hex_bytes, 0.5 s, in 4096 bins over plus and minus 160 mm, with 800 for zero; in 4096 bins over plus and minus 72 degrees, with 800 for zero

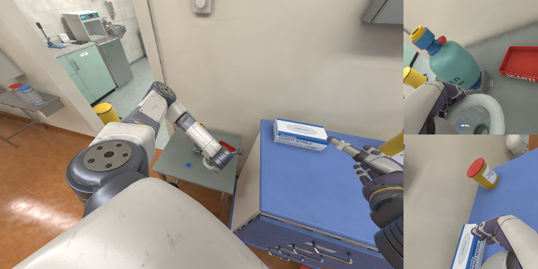R 357 256 196, -5 19 98, 94 33 -1, 96, tips 15 -12 123, 21 106 124, 4 106 125, -13 107 122, -28 104 102. L 60 645 387, 0 100 -2, 29 -2 -96, 93, tips 14 11 123, 22 -100 125, 4 -94 126, -13 -93 122, -28 -93 107. Base. Head 46 48. Camera 1531, 0 74 67, 100 0 0

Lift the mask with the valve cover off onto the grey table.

8008008008008008000008008008008008008008008008008008008008008008007FE80DB7E7FB7F392C302800800800800800800800800800800800800800800800800800800800800
